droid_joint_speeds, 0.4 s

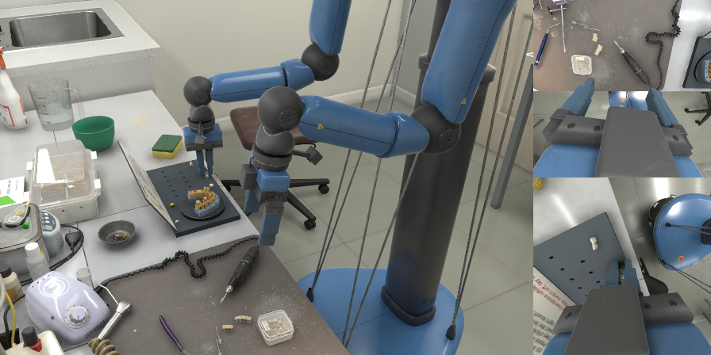R joints 10 1 88 0 -89 92, 431 -279 28, 0 0 -100, -98 22 0, 12. L joints -8 4 109 0 -102 -3, 482 157 164, 17 -3 -98, -19 -98 0, 94. Torso joints 754. Base. Camera 795 811 716, -38 -76 -53, -89 45 -1

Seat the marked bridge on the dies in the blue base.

[0.00, 0.00, 0.05, 0.00, -0.05, 0.00, 1.00, 0.00, 0.00, 0.00, 0.00, 0.00, 0.00, 0.00, 0.000, 0.000, 0.000, 0.000]
